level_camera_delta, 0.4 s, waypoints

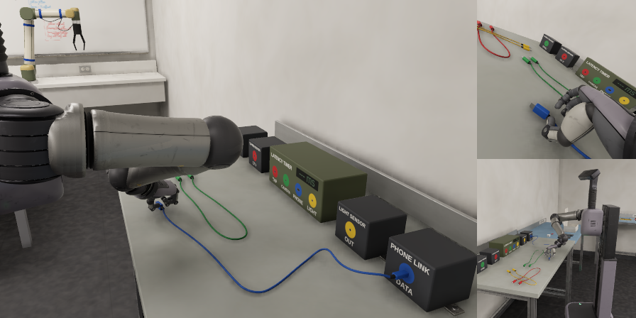R -202 456 920, -9 92 38, 77 -17 61, 10, tips 15 23 91, 15 56 91, 5 37 62, -8 33 55. Base. Camera 1292, 0 33 94, 100 1 0

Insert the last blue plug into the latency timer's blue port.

R500514500500499500500t500500500m500500499r500500500 B500500500
